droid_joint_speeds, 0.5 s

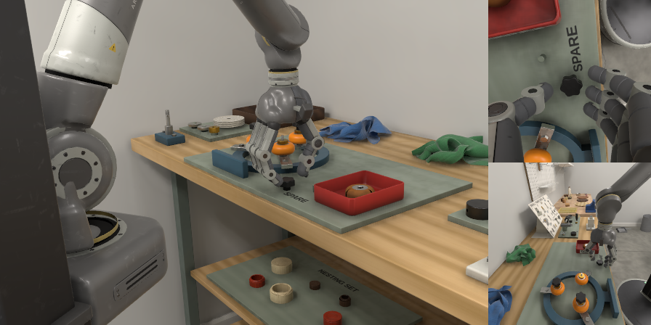R joints 32 19 18 111 -24 60 -160, 533 -136 56, 0 0 -100, -70 71 0, 45, tips 0 -36 176, 30 33 178, 0 33 178, -30 33 178. Torso joints 670. Base. Camera -459 -531 390, 86 43 -28, 43 -90 -6

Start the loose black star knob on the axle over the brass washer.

[-0.01, 0.05, -0.01, 0.02, 0.00, -0.07, 0.04, 0.85, 0.000, 0.024, -0.004, 0.000, -0.015, -0.002, 0.000, -0.015, -0.002, 0.000, -0.014, -0.001, 0.000, 0.000, 0.000, 0.000]
